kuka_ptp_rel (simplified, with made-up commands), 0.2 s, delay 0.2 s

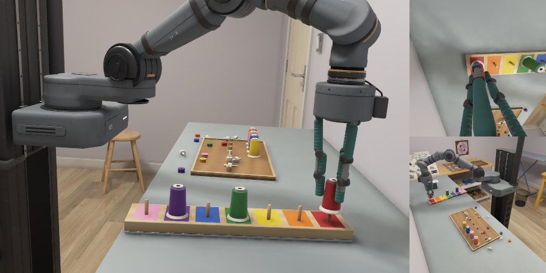R joints 11 14 50 64 -22 78 -2, 643 -229 90, 1 -1 -100, -71 -71 0, 31. Torso joints 710. Base. Camera 431 -923 335, -5 97 -22, 100 6 5

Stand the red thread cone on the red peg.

PTP_REL {A1 -0.08, A2 0.20, A3 0.52, A4 0.42, A5 0.40, A6 -1.17, A7 0.29}
GRIP(26.0)
